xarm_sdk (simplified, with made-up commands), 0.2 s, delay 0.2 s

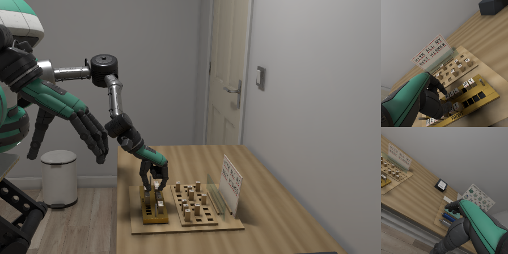R 338 -480 340, 0 0 -100, 100 0 0, 96, tips 15 -12 123, 21 106 124, 4 106 125, -13 107 122, -28 104 102. L 507 -16 74, 2 2 -100, -100 -9 -2, 9, tips 15 -30 124, 15 -64 125, 6 -43 71, -10 -40 62, -22 -39 57. Base. Camera 470 -1180 579, 11 96 -26, 99 -11 4
right.set_servo_cartesian([337.7, -480.1, 339.5, 180.0, 0.0, 90.0])
right.set_gripper_position(850)
right.move_thumb(14.9, -12.1, 123.1)
right.move_index(21.1, 105.7, 124.2)
right.move_middle(3.9, 106.3, 125.3)
right.move_ring(-12.5, 106.7, 121.6)
right.move_little(-28.2, 104.4, 102.2)
left.set_servo_cartesian([507.1, -16.1, 74.1, -178.8, 1.2, -84.8])
left.set_gripper_position(80)
left.move_thumb(15.3, -29.7, 124.1)
left.move_index(15.4, -64.3, 125.4)
left.move_middle(6.3, -43.3, 71.0)
left.move_ring(-9.8, -40.3, 62.4)
left.move_little(-21.6, -39.5, 56.6)
base.move(0.0, 0.0, 0.0)

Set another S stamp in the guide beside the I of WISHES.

right.set_servo_cartesian([338.2, -479.9, 339.2, 180.0, 0.0, 90.0])
left.set_servo_cartesian([587.5, 37.0, 73.6, -179.4, 0.5, -85.6])
left.set_gripper_position(87)
left.move_thumb(15.4, -29.9, 124.2)
left.move_index(15.2, -64.0, 125.3)
left.move_middle(6.1, -43.5, 73.8)
left.move_ring(-9.8, -40.1, 65.6)
left.move_little(-21.1, -39.0, 59.4)
base.move(-0.2, -0.1, 0.0)
